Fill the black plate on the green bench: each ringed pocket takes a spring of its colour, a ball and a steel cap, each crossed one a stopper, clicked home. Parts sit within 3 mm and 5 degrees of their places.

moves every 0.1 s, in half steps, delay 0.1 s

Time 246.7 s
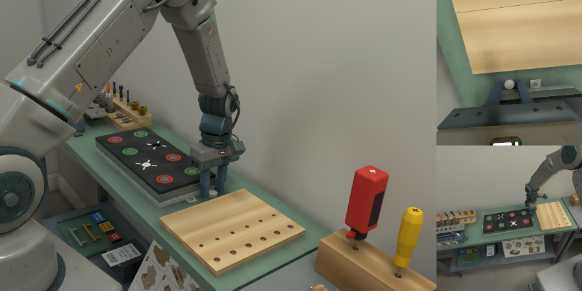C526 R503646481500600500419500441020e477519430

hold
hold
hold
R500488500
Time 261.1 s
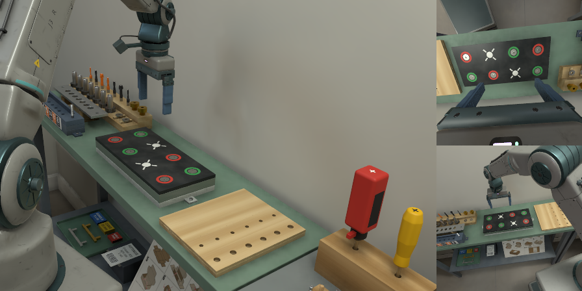C526 R464606516500600500441500581110e438511439

hold
hold
hold
hold
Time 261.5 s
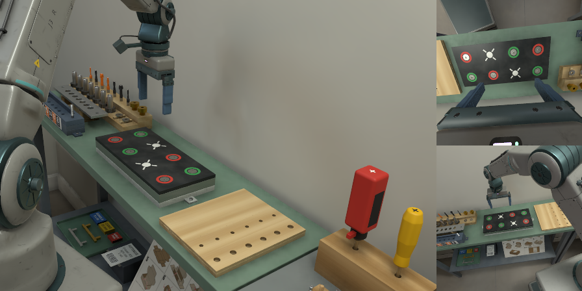C526 R464606516500600500441500581110e438511439

hold
hold
hold
hold
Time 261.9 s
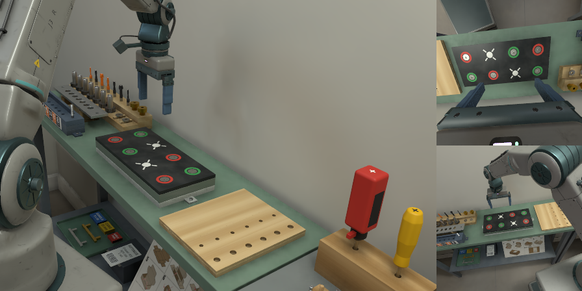C526 R464606516500600500441500581110e438511439

hold
hold
hold
hold
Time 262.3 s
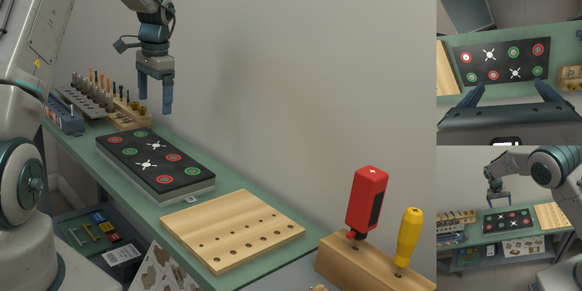C526 R464606516500600500441500581110e438511439

hold
hold
hold
hold
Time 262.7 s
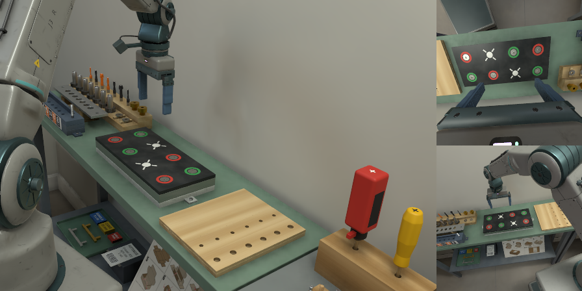C526 R464606516500600500441500581110e438511439

done
